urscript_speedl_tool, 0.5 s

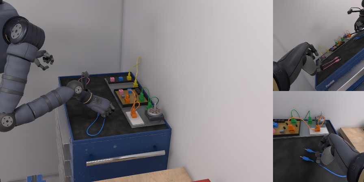R -106 799 1347, 9 87 48, 99 0 -17, 11, tips 17 28 107, 17 66 108, 6 44 74, -10 40 66, -21 39 60. L -432 718 1680, 74 67 -3, -67 74 4, 8, tips 17 -30 106, 18 -64 108, 6 -43 74, -10 -40 66, -21 -39 60. Base. Camera 841, 3 45 89, 100 -6 0

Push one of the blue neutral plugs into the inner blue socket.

speedl(in_tool([0.009, 0.002, 0.094, 0.02, 0.00, -0.03]), a=5) # right
rq_move(224) # right
set_thumb([0.000, 0.000, 0.000]) # right
set_index([0.000, 0.000, 0.000]) # right
set_middle([0.000, 0.000, 0.000]) # right
set_ring([0.000, 0.000, 0.000]) # right
set_little([0.000, 0.000, 0.000]) # right
speedl(in_tool([0.000, 0.000, 0.000, 0.00, 0.00, 0.00]), a=5) # left
rq_move(231) # left
set_thumb([0.000, 0.000, 0.000]) # left
set_index([0.000, 0.000, 0.000]) # left
set_middle([0.000, 0.000, 0.000]) # left
set_ring([0.000, 0.000, 0.000]) # left
set_little([0.000, 0.000, 0.000]) # left
set_base([0.000, 0.000, 0.000])
